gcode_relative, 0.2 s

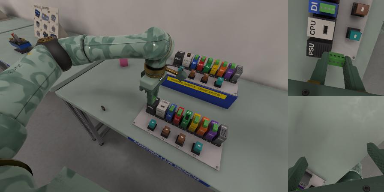R 452 -469 251, 0 0 -100, -70 -71 0, 110. L 462 115 137, -1 0 -100, -98 20 1, 27. Base. Head 22 47. Camera 157 30 482, 64 26 -73, 37 -93 0

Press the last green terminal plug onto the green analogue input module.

T2 G91 G1 X3.0 Y-49.7 Z2.8 A0.1 B-0.4 C0.9 S1.2
